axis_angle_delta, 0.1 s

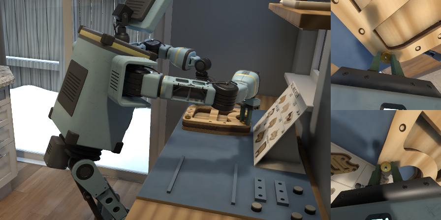R 599 -293 81, 0 0 -100, -6 100 0, 27. L 557 20 81, 0 0 -100, -100 1 0, 27. Base. Camera -507 -1392 638, 49 81 -33, 86 -50 5

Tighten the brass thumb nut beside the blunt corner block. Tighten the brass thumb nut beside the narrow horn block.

right position: 0.0 0.0 0.0; rotation: 0.02 0.03 1.00 2.1; gripper: 2.2
left position: 0.0 0.0 0.1; rotation: -0.01 -0.01 1.00 2.2; gripper: 2.2
base: 0.0 0.0 0.0
